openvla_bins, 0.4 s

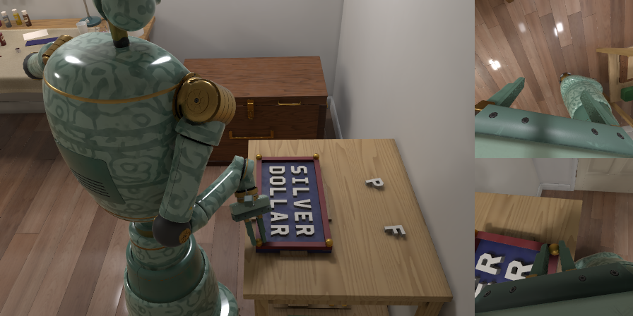R 61 238 1259, 24 97 8, -94 25 -23, 20. L -412 -176 1735, 5 76 65, 84 32 -43, 110. Base. Camera 1055, -5 -76 -65

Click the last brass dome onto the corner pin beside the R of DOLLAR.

128 127 127 128 128 128 71 128 128 128 128 128 128 255 128 128 128
